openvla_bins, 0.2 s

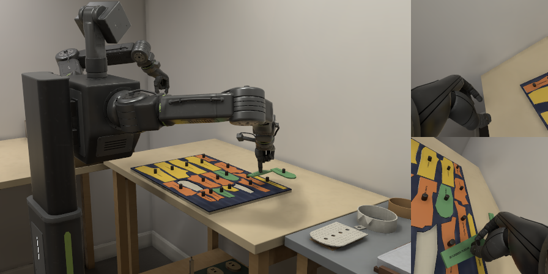R 189 108 1687, 1 97 24, 15 -23 96, 2, tips 12 29 104, 13 51 106, 5 37 60, -8 34 54, -18 33 49. L -177 -173 1995, 0 97 24, -62 19 -77, 16, tips 12 -20 104, 12 -59 106, 6 -37 63, -8 -34 55, -18 -33 50. Base. Camera 1432, 0 -97 -24

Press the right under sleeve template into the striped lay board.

118 130 124 128 78 115 0 128 128 128 128 128 128 128 128 128 128 128 128 128 128 128 128 128 128 128 128 128 49 128 128 128 128 128 128 128 128 128 128 128 128 128 128 128 128 128 128
